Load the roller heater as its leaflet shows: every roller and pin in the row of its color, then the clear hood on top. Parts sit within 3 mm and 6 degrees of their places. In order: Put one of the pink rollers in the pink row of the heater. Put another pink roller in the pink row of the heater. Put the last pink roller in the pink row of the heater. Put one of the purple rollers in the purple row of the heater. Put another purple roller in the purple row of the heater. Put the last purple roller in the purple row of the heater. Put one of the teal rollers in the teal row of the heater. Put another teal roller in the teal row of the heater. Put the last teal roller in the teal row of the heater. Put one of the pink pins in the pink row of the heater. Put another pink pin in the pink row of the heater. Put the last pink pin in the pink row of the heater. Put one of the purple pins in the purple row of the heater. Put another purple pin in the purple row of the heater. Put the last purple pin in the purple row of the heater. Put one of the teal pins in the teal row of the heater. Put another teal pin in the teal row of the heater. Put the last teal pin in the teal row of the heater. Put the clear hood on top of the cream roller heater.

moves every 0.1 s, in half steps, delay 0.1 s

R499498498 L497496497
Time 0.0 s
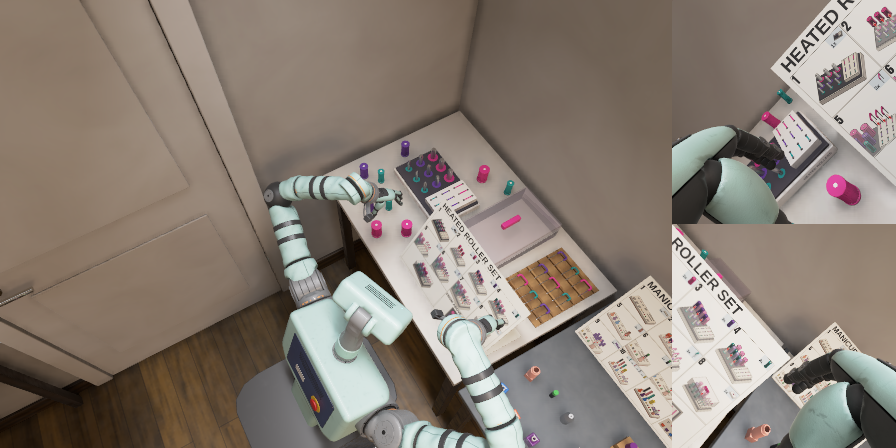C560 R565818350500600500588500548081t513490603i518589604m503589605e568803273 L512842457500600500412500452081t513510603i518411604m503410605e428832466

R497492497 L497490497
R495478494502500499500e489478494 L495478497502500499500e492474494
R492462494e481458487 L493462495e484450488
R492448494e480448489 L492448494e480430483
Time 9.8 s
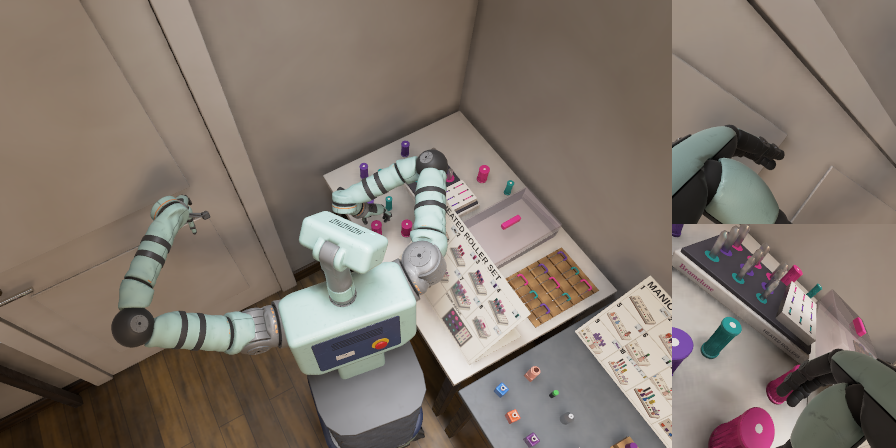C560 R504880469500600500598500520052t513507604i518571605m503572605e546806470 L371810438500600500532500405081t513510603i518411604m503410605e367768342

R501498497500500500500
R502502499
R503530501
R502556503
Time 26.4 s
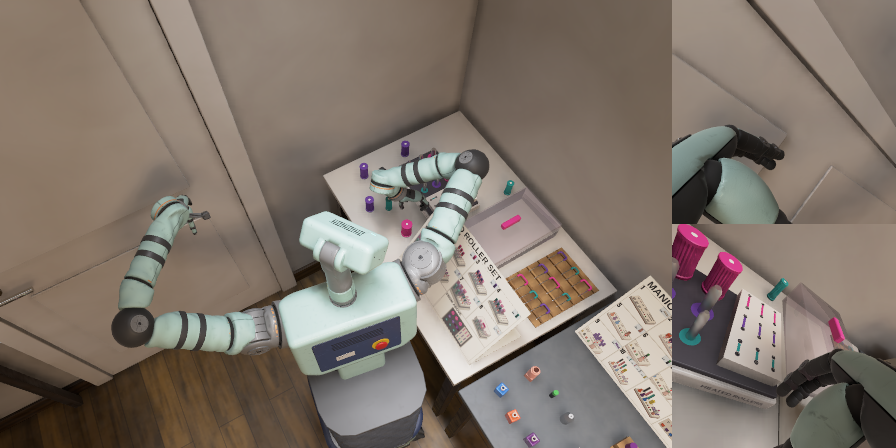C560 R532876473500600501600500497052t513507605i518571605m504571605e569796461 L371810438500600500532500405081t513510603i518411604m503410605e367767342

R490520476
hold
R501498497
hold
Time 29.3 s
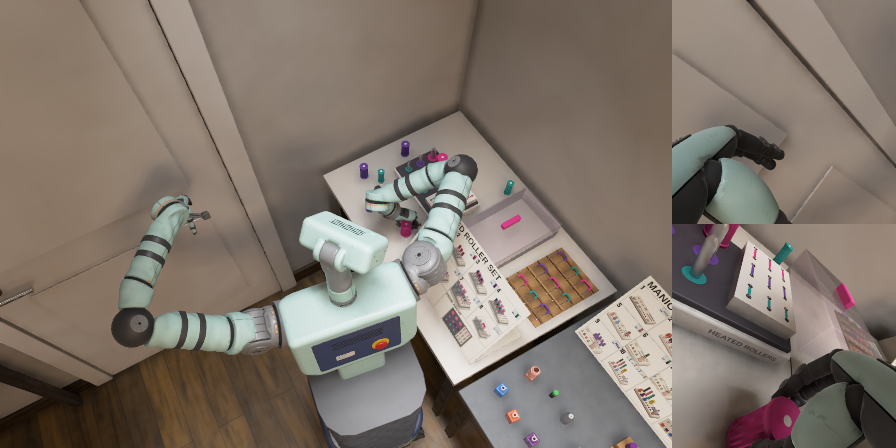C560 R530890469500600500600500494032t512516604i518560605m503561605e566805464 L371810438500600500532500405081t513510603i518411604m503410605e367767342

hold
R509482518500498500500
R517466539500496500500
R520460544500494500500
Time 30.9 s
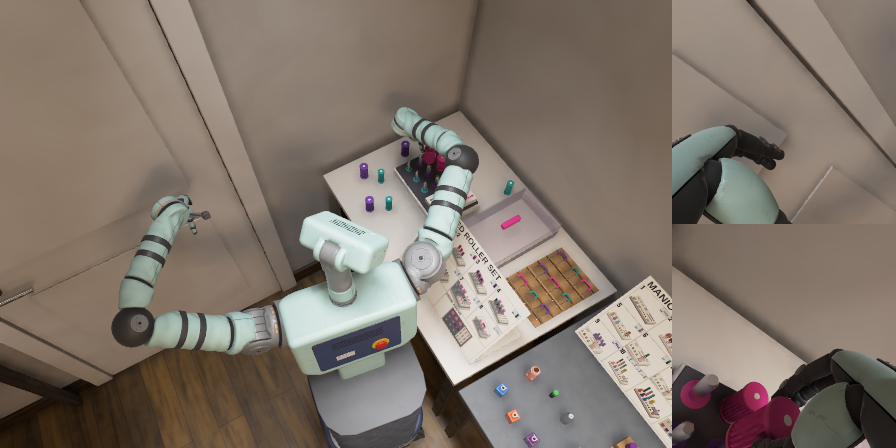C560 R556861533500600498599501516031t512517604i518560605m503561606e559796465 L372810438500600500532500405081t513510603i518411604m503410605e367767342

R520528547504494500500
R510520520
R502506503
Rt501511498i500493498m500495498
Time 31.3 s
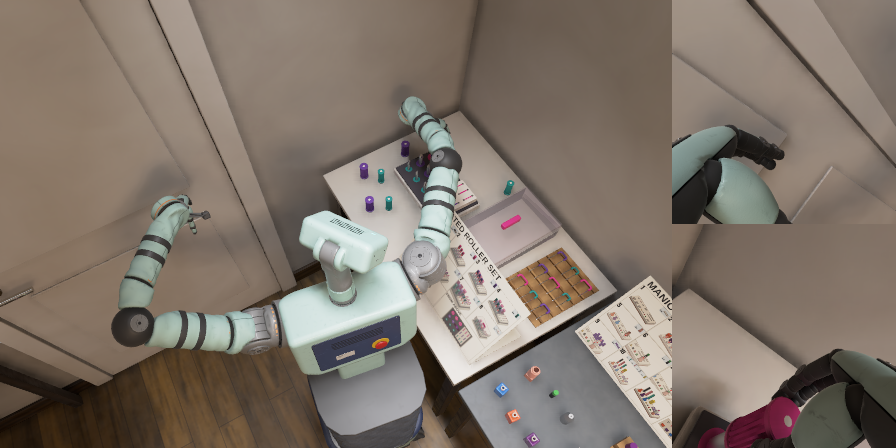C560 R559866543500600499598501519031t512517604i517560605m504561606e555802468 L371810438500600500532500405081t513510603i518411604m503410605e367767342

R500498496502498499500t501509499i500495499
Rm500496499
hold
Rt501510498
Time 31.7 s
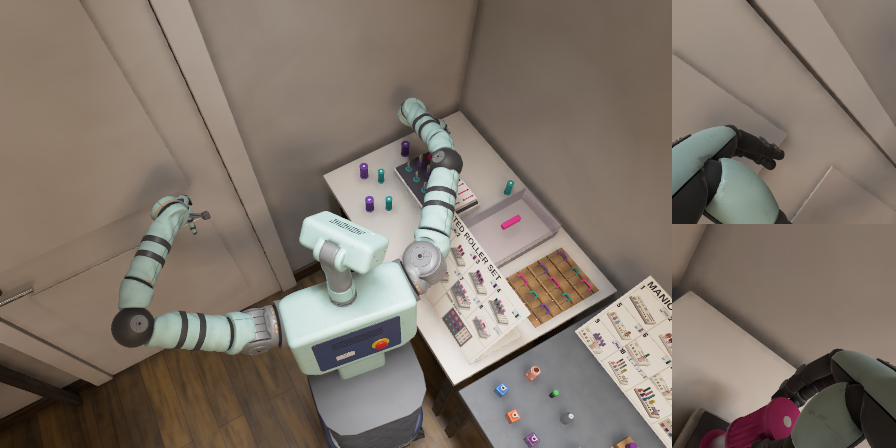C560 R559866543500600500598500521032t513516605i518560605m504561605e555802467 L371810438500600500532500405081t513510603i518411604m503410605e367767342

hold
hold
hold
hold
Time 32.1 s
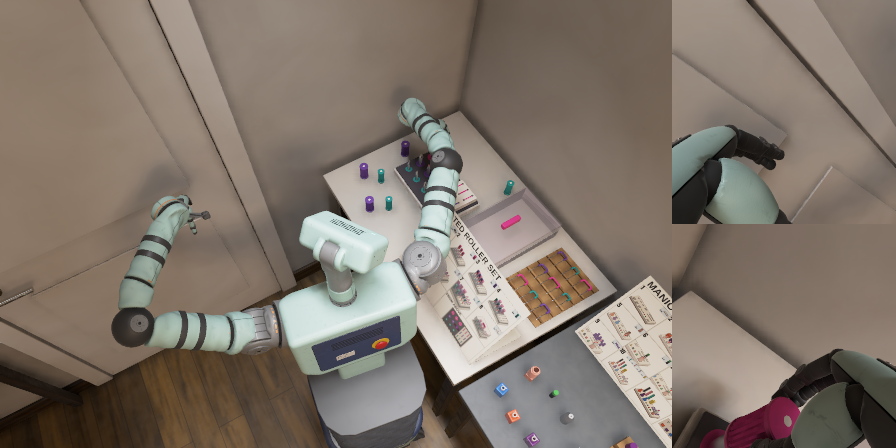C560 R559866543500600500598500520032t513516604i518560605m504561606e555802467 L371810438500600500532500405081t513510603i518411604m503410605e367767342

R499502498
R500506500501500497500
R502510499
R501514497
R501524497
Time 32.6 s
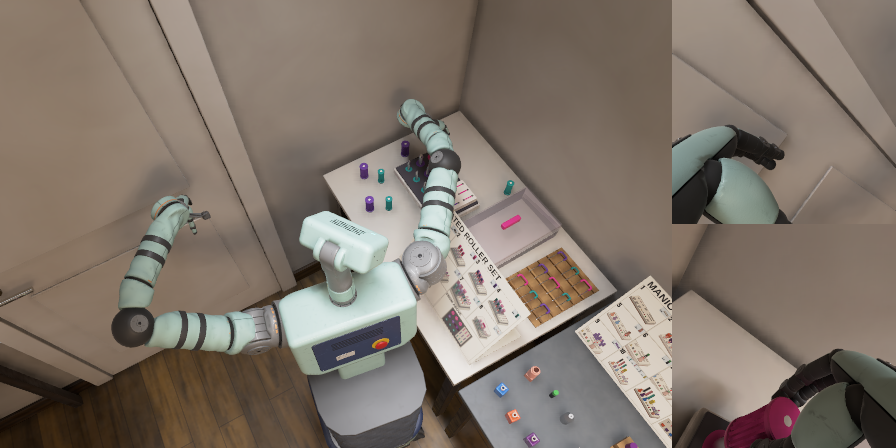C560 R559868543501600500598499520032t513516604i518560605m504561606e554804468 L371810438500600500532500405081t513510603i518411604m503410605e367767342

R502536496
R501542497
R501542497
R501528497
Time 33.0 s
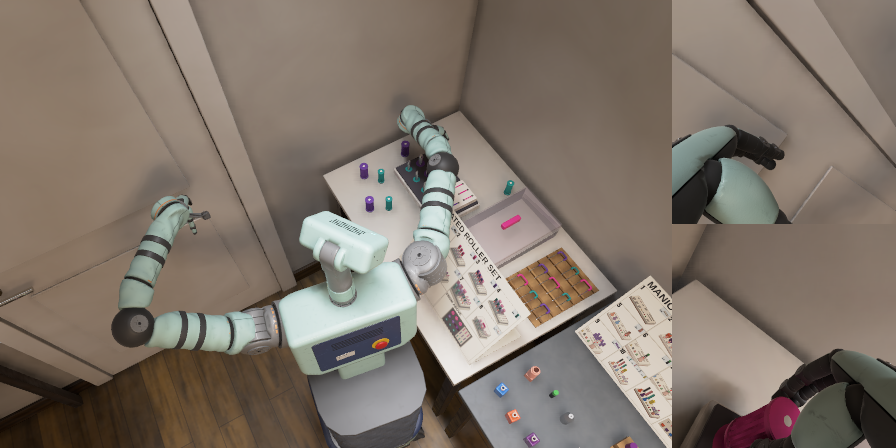C560 R559877543501600500598499520032t513516604i518560605m504561606e553810469 L372810438500600500532500405081t513510603i518411604m503410605e367767342

R500514496t500507499i500496499m500497499
R501502497t500502500i500499500m500499500
Rt500499500i500501500m500501500
Rt500499500i500501500
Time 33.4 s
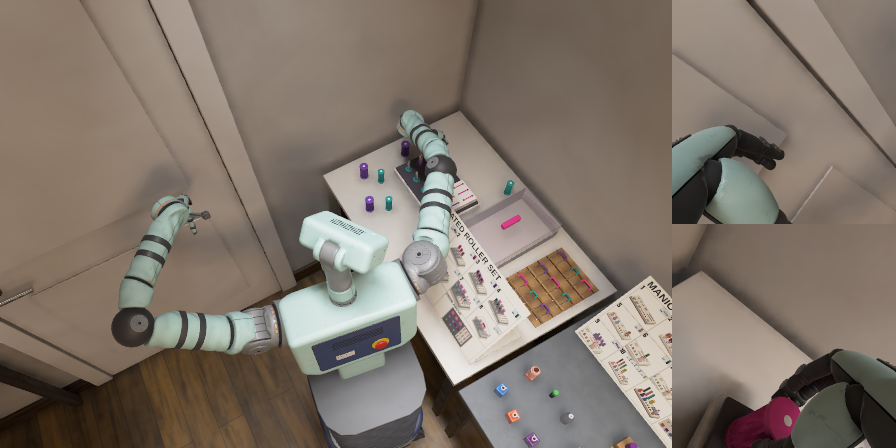C560 R559880543501600500598499520033t513516605i518560605m503561606e552812469 L371810438500600500532500405081t513510603i518411604m503410605e367767342

Rt500498500i500502500m500502500
Rt500498500i500503500m500503500
Rt500494500i500506500m500507500
Rt500496500i500506500m500505500
Rt500498500
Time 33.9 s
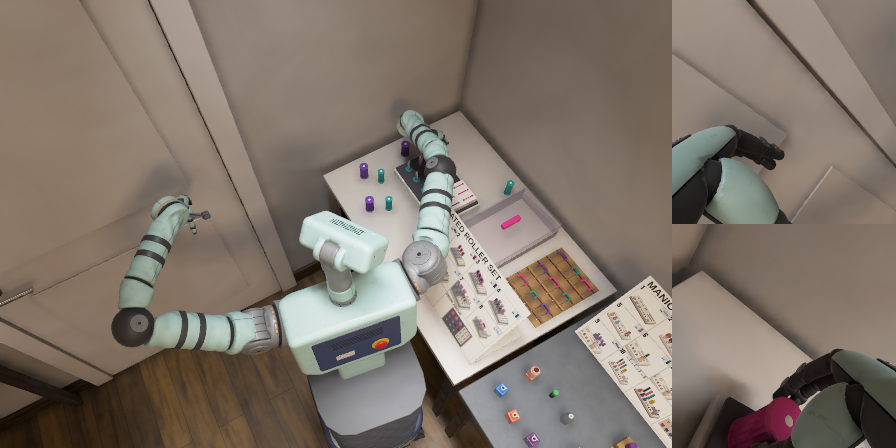C560 R559880543501600500598499520042t512511605i518565605m503567606e552812469 L371810438500600500532500405081t513510603i518411604m503410605e367767342

hold
Rm500500499
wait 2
R500444496
R491400489m500501500
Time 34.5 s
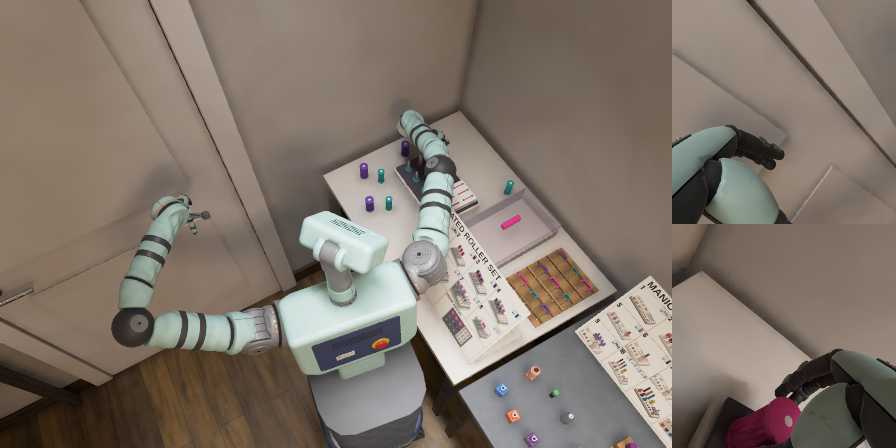C560 R559879543501600500598499521045t512510605i518568605m503568605e553809469 L371810438500600500532500405081t513510603i518411604m503410605e367767342

R454424460
R419472431
R402498420498500501500
R400510419
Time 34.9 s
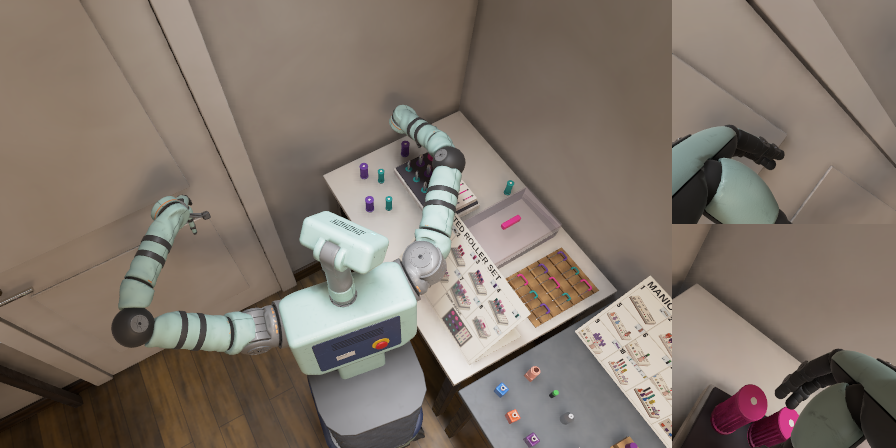C560 R547867533501600501598498521046t512510605i518568605m503569605e557796466 L372810438500600500532500405081t513510603i518411604m503410605e367767342

R401514421
R401516421
R400518419
R401520418
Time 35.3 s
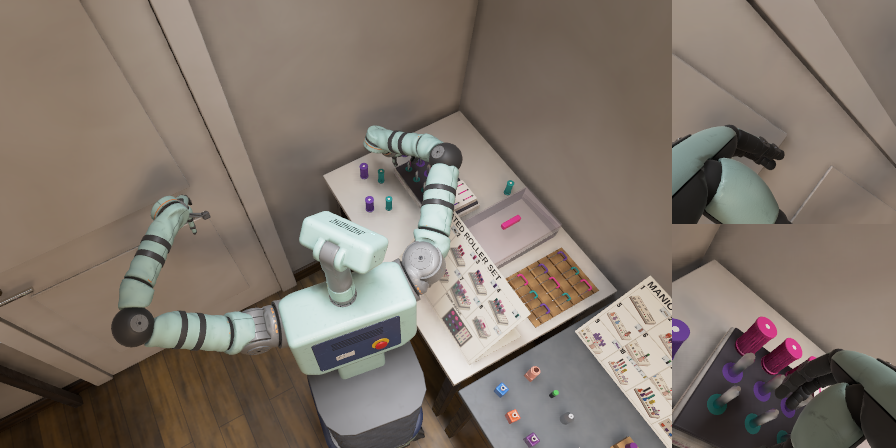C560 R525871517501600501598499521046t512510605i518568605m503569605e551794467 L371810438500600500532500405081t513510603i518411604m503410605e367767342

R400518419499502503500
R403520421e442522513
R421528434e448530511
R440532450
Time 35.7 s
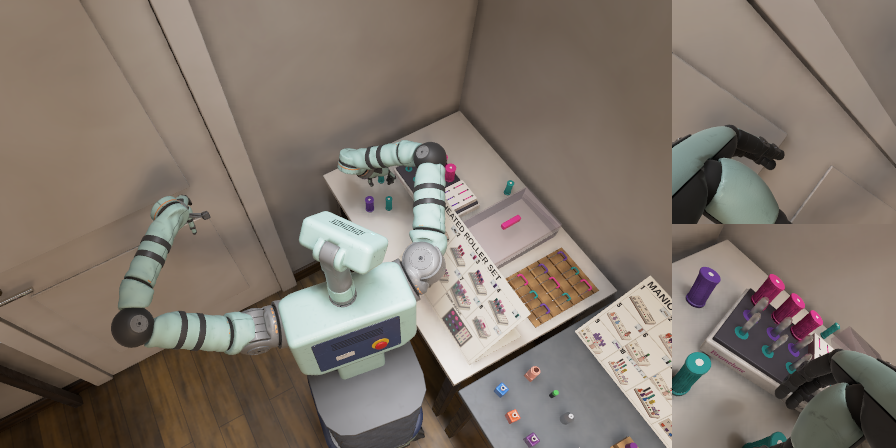C560 R504876500500600501598499520046t512510605i518568605m503569605e539798470 L371810438500600500532500405081t513510603i518411604m503410605e367768342

R469520473
hold
R502498496498500501500
hold
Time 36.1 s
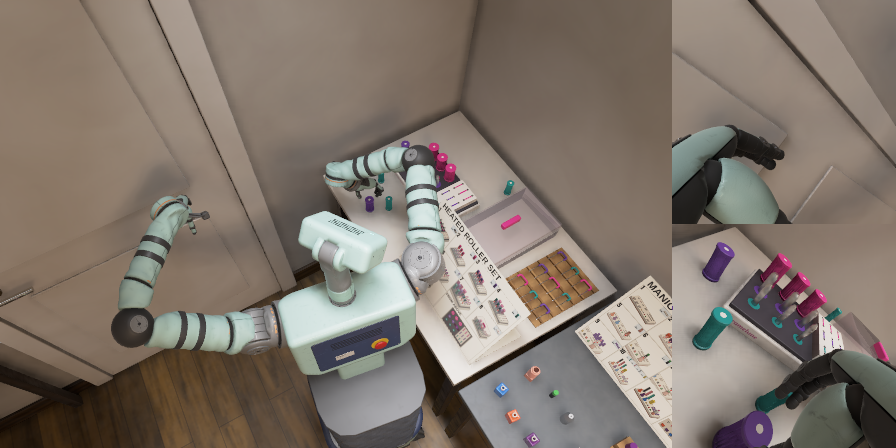C560 R498880495500600500598500520046t512510605i518568605m503569605e536800470 L371810438500600500532500405081t513510603i518411604m503410605e366768342

R502502499
R503532501
R506558501
R504546500
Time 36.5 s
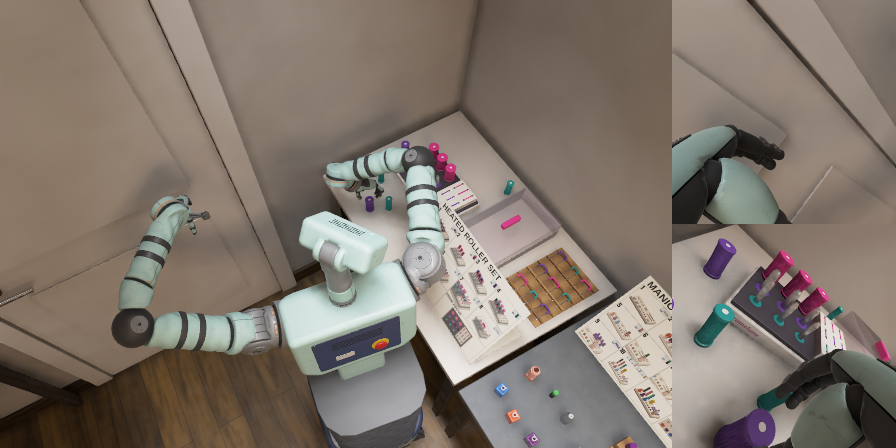C560 R498885495500600500598500520046t512510605i518568605m503569605e535805471 L371810438500600500532500405081t513510603i518411604m503410605e367768342

R503520498
R502504496
hold
hold
